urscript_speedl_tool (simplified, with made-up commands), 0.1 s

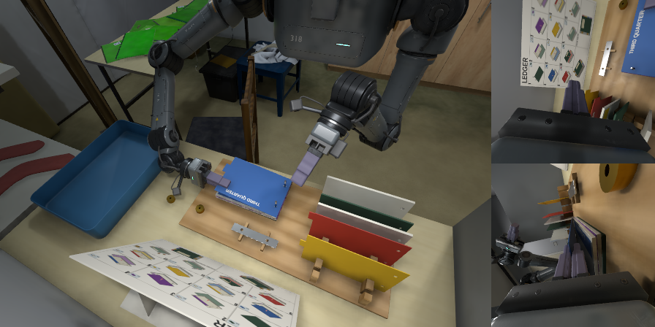R -110 649 452, 90 13 -42, -11 99 6, 6. L 84 445 317, -54 65 -54, 30 74 60, 0. Base. Camera 704, -6 77 64, 100 7 0

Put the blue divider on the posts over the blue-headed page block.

right: speedl(in_tool([0.000, 0.000, 0.000, 0.00, 0.00, 0.00]), a=5)
right: rq_move(189)
left: speedl(in_tool([0.000, 0.000, 0.000, 0.00, 0.00, 0.00]), a=5)
left: rq_move(255)
set_base([0.000, 0.000, 0.00])
